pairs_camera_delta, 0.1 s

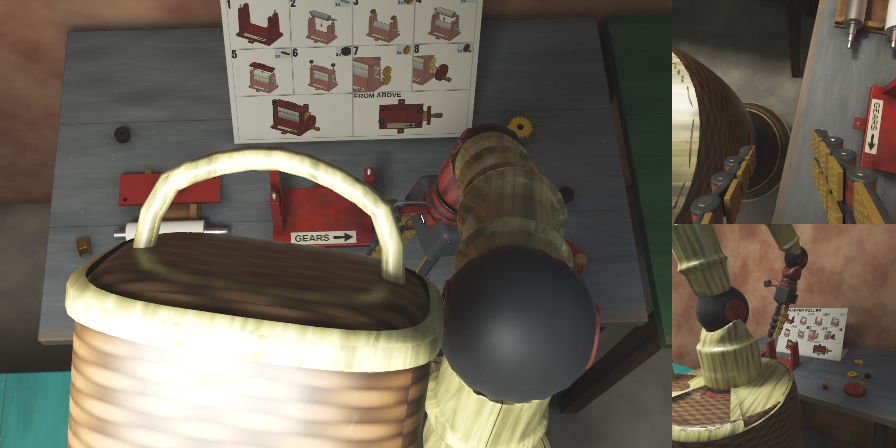R 78 65 1235, -35 50 79, -29 -86 42, 51. Base. Camera 1414, 0 -39 -92

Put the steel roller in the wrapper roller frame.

position x=-3 y=+6 z=+6 rotation rx=+0.0 ry=-0.9 rz=-9.9
